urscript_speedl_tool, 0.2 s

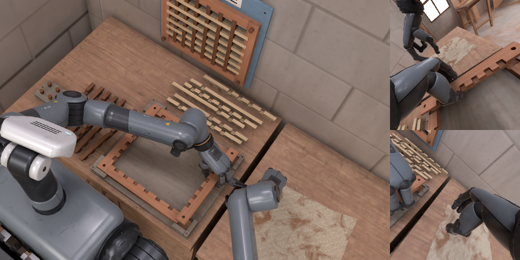R 295 1276 512, 0 100 0, 57 0 82, 40, tips 17 18 123, 26 75 125, 6 75 125, -13 40 66. L 147 1323 565, 1 100 -9, -82 6 57, 27, tips 16 -24 123, 25 -68 125, 6 -69 124, -14 -42 57. Base. Camera 2264, 6 87 49, 100 -7 0

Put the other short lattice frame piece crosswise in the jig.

speedl(in_tool([0.000, 0.000, 0.000, 0.00, 0.00, 0.00]), a=5) # right
rq_move(148) # right
set_thumb([0.000, 0.000, 0.000]) # right
set_index([0.000, 0.000, 0.000]) # right
set_middle([0.000, 0.000, 0.000]) # right
set_ring([0.000, 0.000, 0.000]) # right
speedl(in_tool([-0.005, 0.003, 0.043, 0.01, -0.05, -0.03]), a=5) # left
rq_move(221) # left
set_thumb([0.000, 0.000, 0.000]) # left
set_index([0.000, 0.000, 0.000]) # left
set_middle([0.000, 0.000, 0.000]) # left
set_ring([0.000, 0.000, 0.000]) # left
set_base([0.000, 0.000, 0.00])
